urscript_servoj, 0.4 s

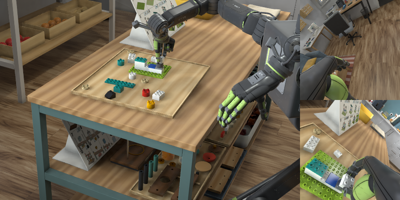R joints 106 70 -114 100 -107 112 -33, 385 -495 83, 0 -2 -100, -52 -86 1, 26, tips 15 27 124, 24 67 125, 6 67 125, -10 43 56, -22 42 51. L joints 15 100 22 124 97 -85 38, 357 354 293, 0 0 -100, -100 0 0, 96, tips 15 12 123, 21 -106 124, 4 -106 125, -13 -107 122, -28 -104 102. Torso joints 321. Base. Camera 817 1325 912, -19 -85 -49, -98 19 4
servoj([1.8550, 1.2281, -1.9962, 1.7416, -1.8595, 1.9600, -0.5782]) # right
rq_move(187) # right
set_thumb([0.015, 0.027, 0.124]) # right
set_index([0.024, 0.067, 0.125]) # right
set_middle([0.006, 0.067, 0.125]) # right
set_ring([-0.010, 0.043, 0.056]) # right
set_little([-0.022, 0.042, 0.051]) # right
servoj([0.2657, 1.7393, 0.3755, 2.1660, 1.6954, -1.4751, 0.6545]) # left
rq_move(0) # left
set_thumb([0.015, 0.012, 0.123]) # left
set_index([0.021, -0.106, 0.124]) # left
set_middle([0.004, -0.106, 0.125]) # left
set_ring([-0.013, -0.107, 0.122]) # left
set_little([-0.028, -0.104, 0.102]) # left
set_torso([0.321])
set_base([0.000, 0.000, 0.0000])

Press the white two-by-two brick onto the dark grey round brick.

servoj([1.8424, 1.2280, -1.9993, 1.7398, -1.8641, 1.9462, -0.5740]) # right
rq_move(226) # right
set_thumb([0.017, 0.056, 0.114]) # right
set_index([0.022, 0.052, 0.120]) # right
set_middle([0.005, 0.054, 0.119]) # right
set_ring([-0.011, 0.043, 0.056]) # right
servoj([0.2648, 1.7404, 0.3757, 2.1658, 1.6958, -1.4740, 0.6548]) # left
set_base([0.000, 0.000, -0.0002])
